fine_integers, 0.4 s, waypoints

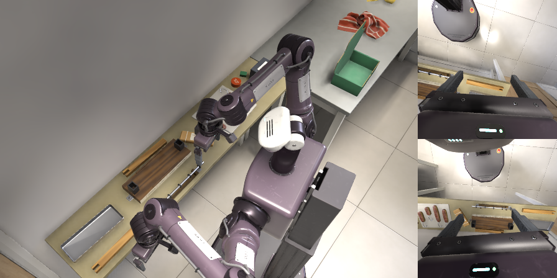R 307 23 1156, 0 -1 -100, 0 100 -1, 110. L 289 389 1062, 0 0 -100, 0 100 0, 110. Base. Camera -27 624 2230, 27 -49 -83, -86 -51 2
30690,2267,115629,10,-31396,83,11000,28885,38950,106220,-5,-31392,74,11000,0,0,0

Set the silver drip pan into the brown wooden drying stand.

30584,1919,115662,9,-31410,28,11000,29403,38600,106101,-418,-31636,331,11000,0,0,0
